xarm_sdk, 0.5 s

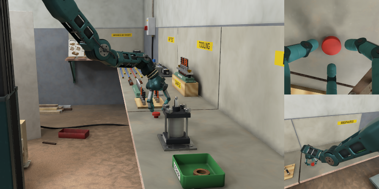R 548 247 50, 0 0 -100, -97 25 0, 53, tips 0 -35 152, 30 17 152, -30 17 152. Base. Camera 192 -1298 433, 18 96 -20, 98 -18 -1
arm.set_servo_cartesian([548.1, 246.5, 50.1, 179.9, -0.2, -104.5])
arm.set_gripper_position(304)
arm.move_thumb(0.0, -34.8, 152.4)
arm.move_index(29.8, 17.2, 151.9)
arm.move_middle(-30.2, 17.4, 152.3)
base.move(0.0, 0.0, 0.0)

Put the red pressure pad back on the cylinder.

arm.set_servo_cartesian([547.9, 245.9, 38.3, 179.9, -0.3, -104.6])
arm.set_gripper_position(306)
arm.move_thumb(0.0, -34.5, 152.3)
arm.move_index(30.5, 17.7, 151.8)
arm.move_middle(-30.9, 17.3, 152.3)
base.move(0.1, 0.0, 0.0)
